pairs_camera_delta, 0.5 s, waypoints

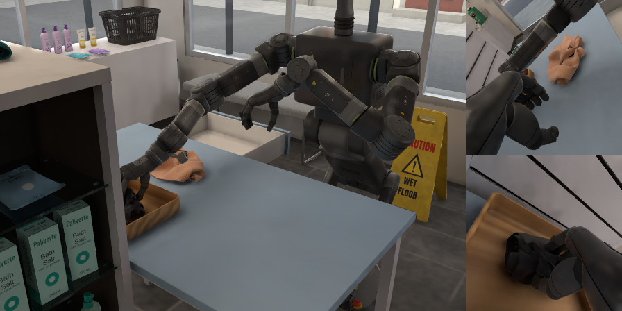R -301 133 1458, -25 94 22, -77 -5 -63, 26, tips 15 29 124, 21 70 126, 4 71 125, -12 66 121, -28 68 109. L 79 -91 1501, -8 90 43, 94 21 -26, 44, tips 15 -17 124, 21 -76 125, 4 -76 125, -13 -76 122, -27 -79 109. Base. Camera 1557, 0 -91 -41

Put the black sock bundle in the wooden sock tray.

R: position x=+30 y=-22 z=+12 rotation rx=+4.2 ry=+2.4 rz=-5.3 grip=+5 thumb thumb_x=+0 thumb_y=-7 thumb_z=+1 index index_x=+0 index_y=+2 index_z=+0 middle middle_x=+0 middle_y=+0 middle_z=+0 ring ring_x=+0 ring_y=+6 ring_z=+0 little little_x=+0 little_y=+7 little_z=+0 | L: thumb thumb_x=+0 thumb_y=+1 thumb_z=+0 index index_x=+0 index_y=+0 index_z=+0 middle middle_x=+0 middle_y=+1 middle_z=+0 ring ring_x=+0 ring_y=+0 ring_z=+0 little little_x=+0 little_y=+0 little_z=+0 | base forward=+0 left=+0 turn_left=+0.0
